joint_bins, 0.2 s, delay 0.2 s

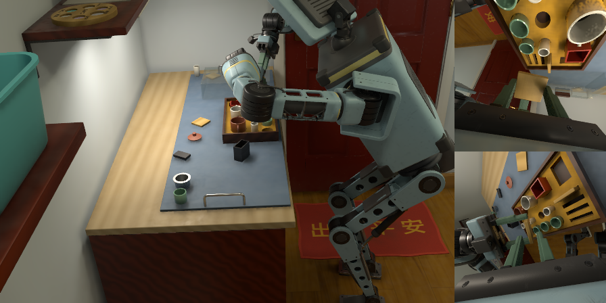R joints 139 61 -86 127 -66 56 81, 438 -122 195, 18 68 -71, -19 -68 -70, 27. L joints 134 23 -90 99 126 -54 143, 453 -77 162, -19 -69 -70, 96 -26 0, 55. Torso joints 316. Base. Camera 204 1681 931, 18 -84 -52, -98 -17 -7

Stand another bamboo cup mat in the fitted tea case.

126 125 127 127 125 126 129 62 128 128 128 128 128 128 128 104 128 128 128 128
